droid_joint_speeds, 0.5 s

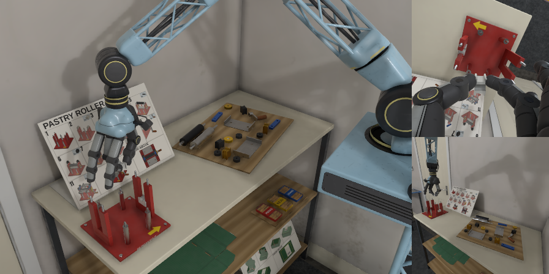R joints -10 46 38 90 -30 53 -42, 662 433 1075, -1 5 -100, -15 99 5, 12, tips 0 -18 174, 30 95 176, 0 17 177, -30 95 176. Torso joints 614. Camera -66 1014 1707, 51 -68 -52, -80 -60 -1

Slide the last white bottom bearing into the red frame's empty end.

[-0.39, 0.22, -0.20, -0.30, 0.02, -0.01, 0.56, 1.00, 0.000, 0.000, 0.000, 0.000, 0.000, 0.000, 0.000, 0.000, 0.000, 0.000, 0.000, 0.000, 0.000]
